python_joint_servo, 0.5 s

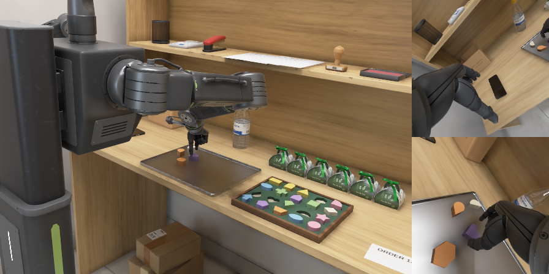R joints 85 14 -112 94 43 -53 78, 518 56 42, 0 0 -100, 91 42 0, 31, tips 13 9 104, 13 69 105, 5 37 62, -8 34 55, -18 32 50. L joints -56 71 82 131 83 -81 23, 361 414 281, 0 0 -100, -100 0 0, 81, tips 13 10 103, 18 -89 104, 3 -90 105, -11 -90 102, -24 -88 86. Torso joints 666. Base. Camera -454 -818 552, 72 61 -33, 66 -75 5
right.servo_j([1.475, 0.247, -1.955, 1.646, 0.744, -0.920, 1.369])
right.gripper.move(0.031)
right.move_thumb(0.013, 0.009, 0.104)
right.move_index(0.013, 0.069, 0.105)
right.move_middle(0.005, 0.037, 0.062)
right.move_ring(-0.008, 0.034, 0.055)
right.move_little(-0.018, 0.032, 0.050)
left.servo_j([-0.982, 1.239, 1.431, 2.292, 1.456, -1.414, 0.397])
left.gripper.move(0.081)
left.move_thumb(0.013, 0.010, 0.103)
left.move_index(0.018, -0.089, 0.104)
left.move_middle(0.003, -0.090, 0.105)
left.move_ring(-0.011, -0.090, 0.102)
left.move_little(-0.024, -0.088, 0.086)
torso.move(0.666)
base.move(0.000, 0.000, 0.000)

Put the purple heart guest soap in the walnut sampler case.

right.servo_j([1.437, 0.237, -1.962, 1.615, 0.709, -0.904, 1.376])
right.gripper.move(0.019)
right.move_thumb(0.013, 0.017, 0.104)
right.move_index(0.013, 0.060, 0.105)
right.move_little(-0.017, 0.032, 0.049)
